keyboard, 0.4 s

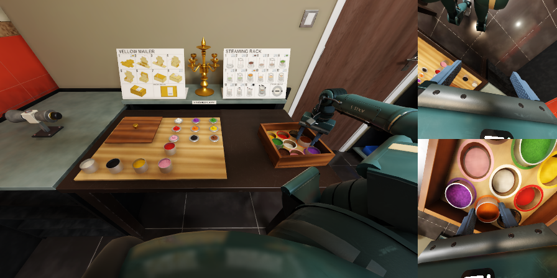R 446 433 477, 0 100 0, -75 0 66, 51. L -320 67 2, 0 100 0, -87 0 -50, 110. Base. Head -30 42. Camera 487, 0 67 74, 100 0 0

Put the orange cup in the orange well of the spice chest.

R> f4 x10
